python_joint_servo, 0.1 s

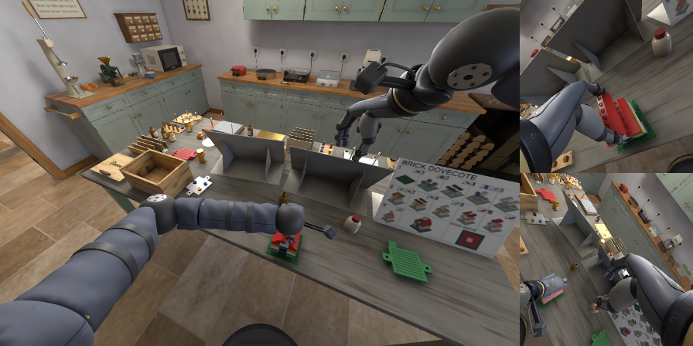R joints 130 60 -100 123 91 -79 56, 461 -206 483, 0 1 -100, 99 14 0, 43, tips 15 18 124, 24 76 126, 6 76 126, -10 40 66, -22 39 60. L joints 65 6 -93 101 29 -80 78, 453 -122 149, 0 0 -100, -94 35 0, 90, tips 16 5 125, 23 -100 125, 6 -100 125, -10 -43 56, -22 -42 51. Torso joints 795. Base. Head 0 43. Camera 133 -2 712, 73 0 -68, 0 -100 0
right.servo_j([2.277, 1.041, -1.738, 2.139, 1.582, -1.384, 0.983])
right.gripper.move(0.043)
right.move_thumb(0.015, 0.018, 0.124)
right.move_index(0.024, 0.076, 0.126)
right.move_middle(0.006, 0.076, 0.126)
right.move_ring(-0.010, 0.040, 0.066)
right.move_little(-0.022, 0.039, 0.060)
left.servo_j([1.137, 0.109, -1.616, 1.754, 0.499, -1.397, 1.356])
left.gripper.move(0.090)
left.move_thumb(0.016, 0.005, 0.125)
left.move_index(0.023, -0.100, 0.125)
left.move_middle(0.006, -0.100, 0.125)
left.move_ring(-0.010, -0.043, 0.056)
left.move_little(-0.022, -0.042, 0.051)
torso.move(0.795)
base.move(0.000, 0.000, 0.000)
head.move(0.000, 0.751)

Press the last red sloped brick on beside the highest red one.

right.servo_j([2.275, 1.042, -1.740, 2.140, 1.580, -1.382, 0.981])
right.move_index(0.024, 0.075, 0.125)
right.move_little(-0.021, 0.039, 0.060)
left.servo_j([1.134, 0.105, -1.629, 1.744, 0.496, -1.385, 1.358])
left.gripper.move(0.075)
left.move_thumb(0.017, -0.034, 0.125)
left.move_index(0.022, -0.078, 0.128)
left.move_middle(0.006, -0.080, 0.124)
left.move_ring(-0.010, -0.044, 0.056)
left.move_little(-0.021, -0.042, 0.051)
head.move(0.002, 0.751)
